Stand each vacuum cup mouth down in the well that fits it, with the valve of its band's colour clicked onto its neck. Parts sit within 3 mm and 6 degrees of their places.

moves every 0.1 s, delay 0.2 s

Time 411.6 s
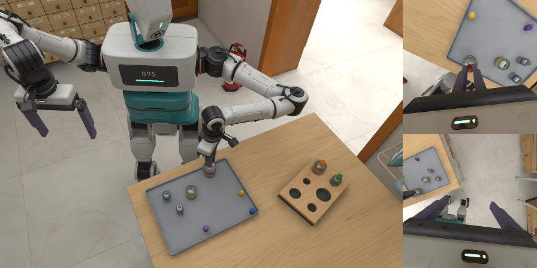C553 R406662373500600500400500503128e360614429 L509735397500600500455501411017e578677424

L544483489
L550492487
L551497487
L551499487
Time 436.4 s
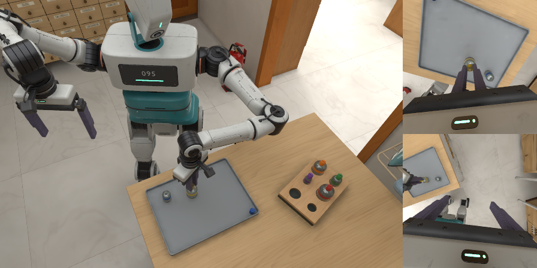C553 R406662373500600500400500503128e359614429 L492734372500600500441500419018e559677405

L551492499
L552497500
L552500500
L552500500
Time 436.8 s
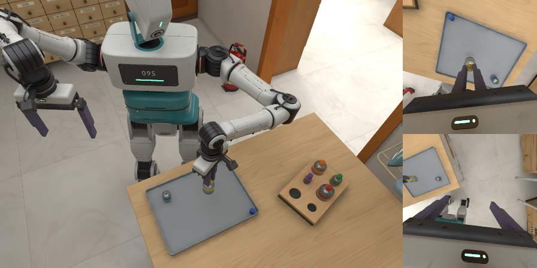C553 R406662373500600500400500503128e359614429 L510725372500600500441500419018e570674415

L553500500
L553500500
L552499499
L552499499
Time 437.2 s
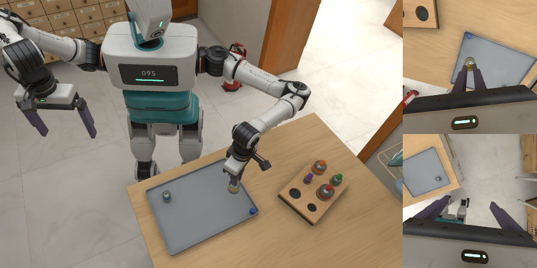C553 R406662373500600500400500503128e359614429 L534725372500600500441500419018e580673429

L552500499
L552500500
L553500500
L552499499
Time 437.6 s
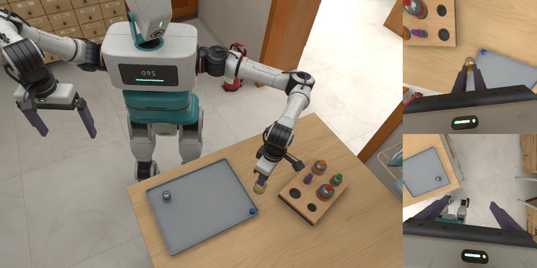C553 R406662373500600500400500503128e359614429 L557725372500600500441500419018e586672440

L548499499
L543500500
L532500500
L520499500
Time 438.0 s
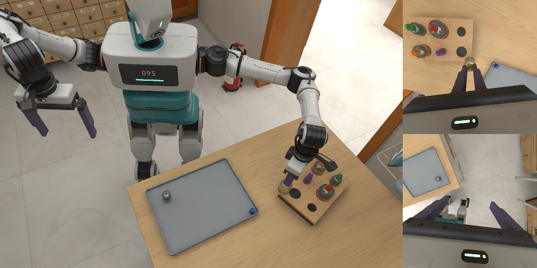C553 R406662373500600500400500503128e359614429 L580725372500600501441500419018e588672445

L509499499
hold
L500500500
hold
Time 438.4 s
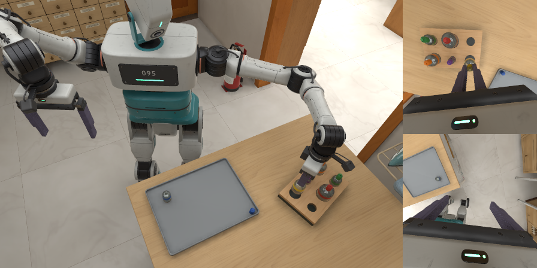C553 R406662373500600500400500503128e359614429 L590725372500600500441500419018e588672446

L500501500
L499507500
L499513500
L500514500
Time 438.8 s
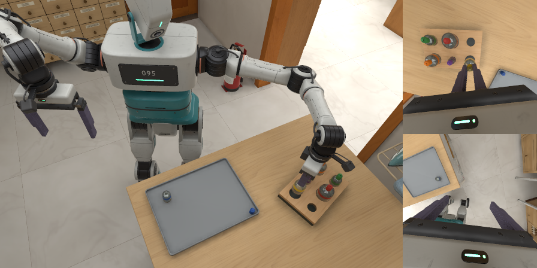C553 R406662373500600500400500503128e359614429 L590725372500600500441500419018e588672446

L500512500
L500511500
L500510500
L500509500
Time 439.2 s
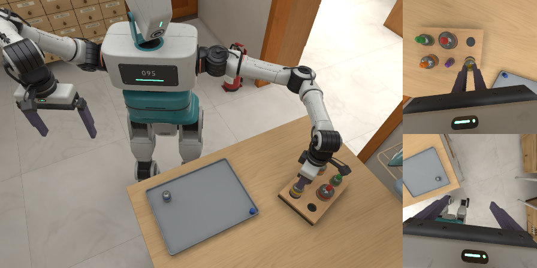C553 R406662373500600500400500503128e359614429 L590731372500600500441501419018e588672447

L500508500
L500505500
hold
hold
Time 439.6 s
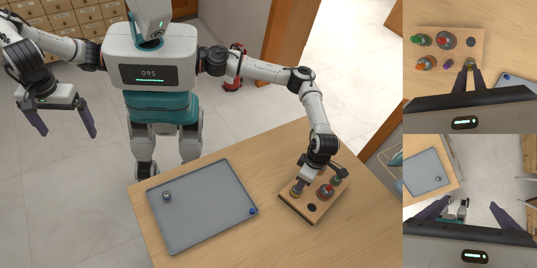C553 R406662373500600500400500503128e359614429 L590735372500600500441501419018e588673447

L500501500500501500516
hold
hold
hold
hold
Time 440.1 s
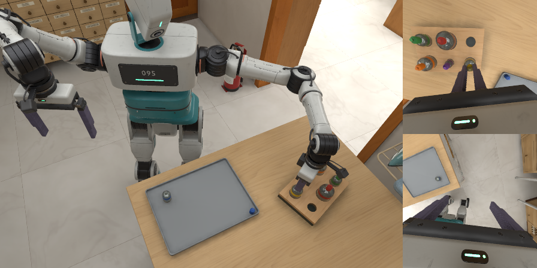C553 R406662373500600500400500503128e359614429 L590735372500600500440500420018e588673447

hold
L499498500
L499491500
L499482499e500494498
L495472498
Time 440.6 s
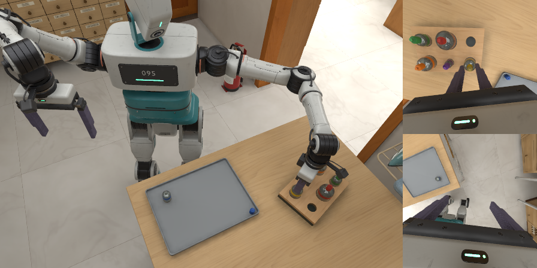C553 R406662373500600500400500503128e359614429 L590735372500600500440501420034e588673447

L488467496
L479478492
L471493488
L463507485
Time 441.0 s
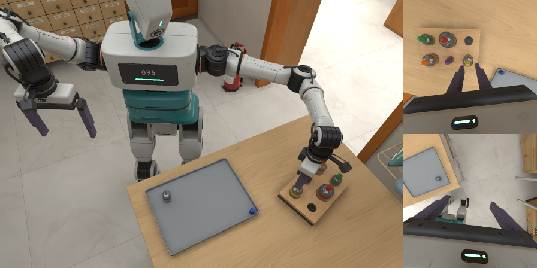C553 R406662373500600500400500503128e359613429 L587724371500600500440500420034e588671445

L457515484
L456518483e491503479
L456518483
L459516484
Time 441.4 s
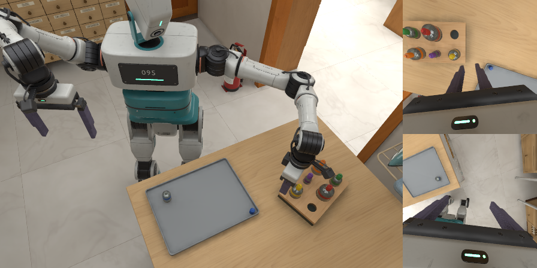C553 R406662373500600500400500503128e359613429 L571725365501600500440501420034e585672437

L464515487
L474511490
L484507493
L493504497
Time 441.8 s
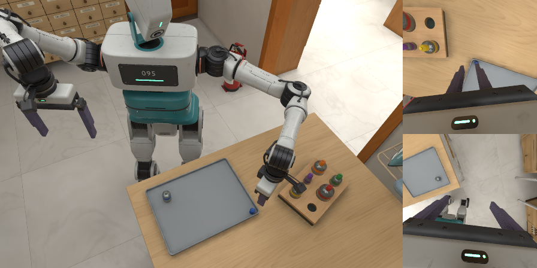C553 R406662373500600500400500503128e360614429 L553733358501600501440501420034e579674427

hold
hold
hold
L498507500
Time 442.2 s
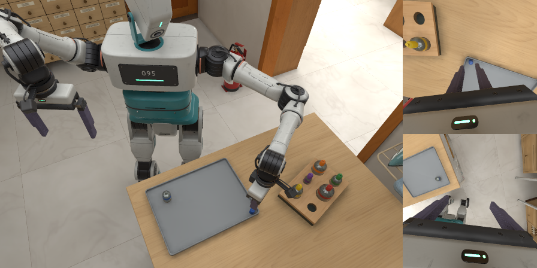C553 R406662373500600500400500503128e360614429 L549735356501600500440501420034e578675424

L497516499
L498526499
L500532499
L500528500
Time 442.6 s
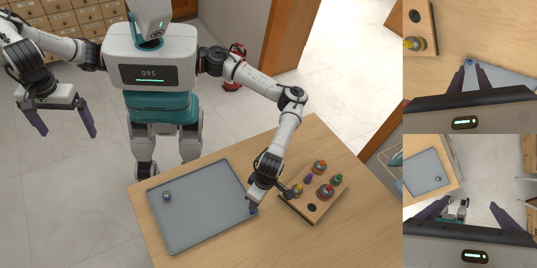C553 R406662373500600500400500503128e360614429 L548739356500600500440501420034e578676424

L500520500
L500513500
L500509500
hold
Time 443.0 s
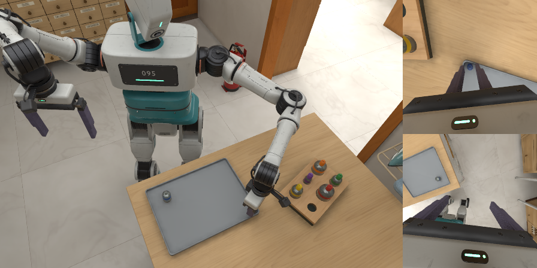C553 R406662373500600500400500503128e360614429 L548751356500600501440501420034e577680424

L500501500
hold
hold
L500500500500500500466
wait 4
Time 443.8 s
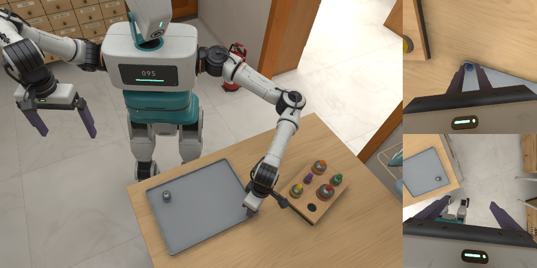C553 R406662373500600500400500503128e360614429 L548752356500600500440500420034e577681425

hold
hold
hold
L500495500
L499485500
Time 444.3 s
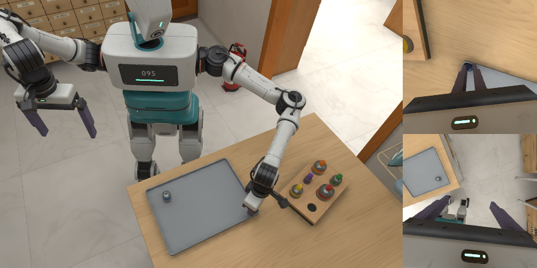C553 R406662373500600500400500503128e360614429 L548752356500600500440501420018e577681425

L492475501
L480467503
L466469505
L455480508
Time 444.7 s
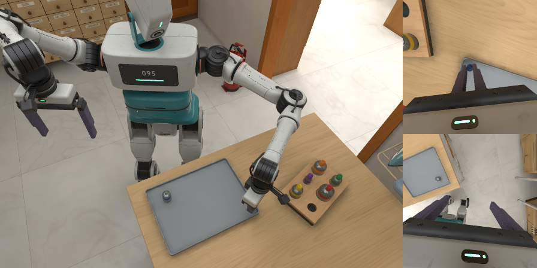C553 R406662373500600500400500503128e360614429 L546744356500600500440500420018e577679424

L449490509
L447494508
L447495508e480499479
L447496508e479498479
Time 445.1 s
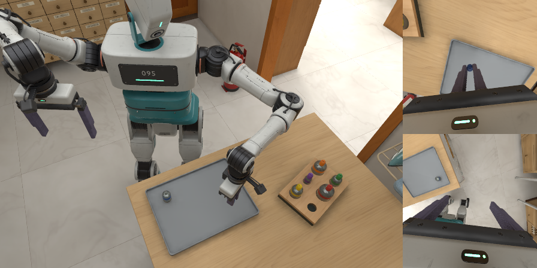C553 R406662373500600500400500503128e360614429 L525736359501600500440501420018e573678418

L446496509500500501500
L446496509
L447495508
L448496509
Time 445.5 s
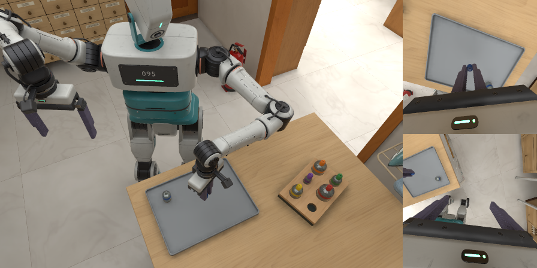C553 R406662373500600500400500503128e360614429 L501734363501600500440500420018e562677408

L449496508
L453496507
L462497506
L474498505
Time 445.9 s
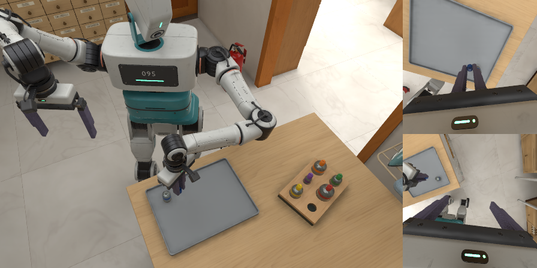C553 R406662373500600500400500503128e360614429 L478732366501600500440501420018e547677398

L485498503
hold
L499500500
hold
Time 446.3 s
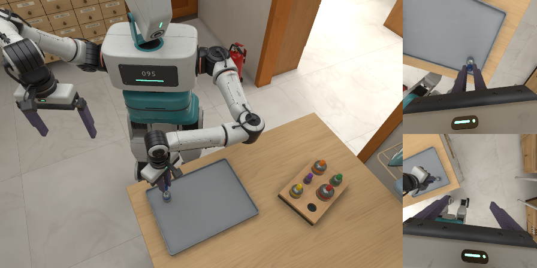C553 R406662373500600500400500503128e360614429 L468731368500600500440500420018e537677394

hold
L500506499
L500511499
L500512500
L500511500
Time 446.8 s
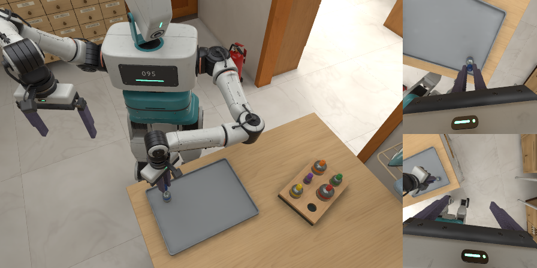C553 R406662373500600500400500503128e360614429 L468732368500600500440500420018e537677394

L501510500
L501509500
L500508500
L500509500
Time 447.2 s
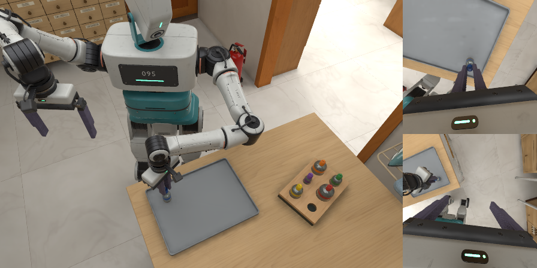C553 R406662373500600500400500503128e360614429 L468737368500600500440500420018e537680394

L500511500
L500511500
L500513501
L500513500
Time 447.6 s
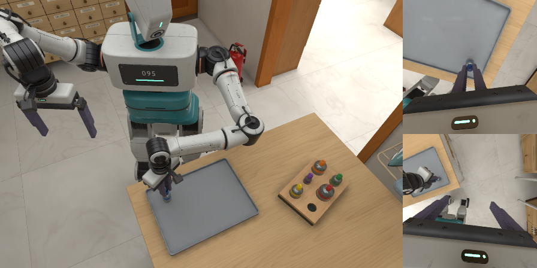C553 R406662373500600500400500503128e360614429 L468739367500600500440500420018e538681395

hold
hold
hold
L500502501
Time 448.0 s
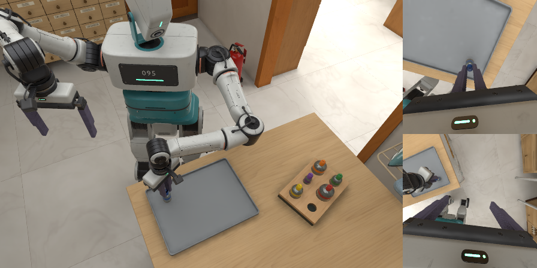C553 R406662374500600500400500503128e360614429 L468741367500600499440500420018e538681395

L501492501
L507477500
L516466499
L531472498
L544482496
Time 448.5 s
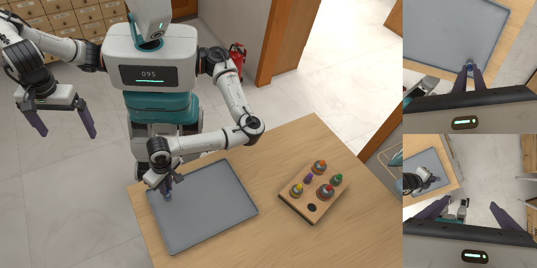C553 R406662373500600500400500503128e360614429 L469736367500600500440500420018e539679395

L550487496
L551489496
L552490496
L552489496
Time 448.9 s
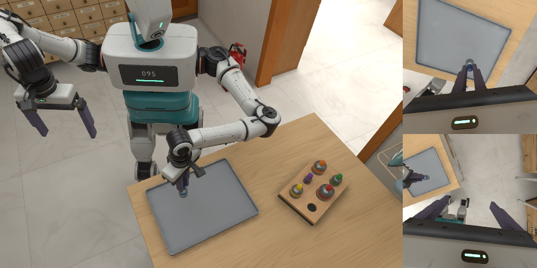C553 R406662373500600500400500503128e360614429 L487726366500600500440500420018e552675401

L551489496
L551489496
L551489496
L551490495
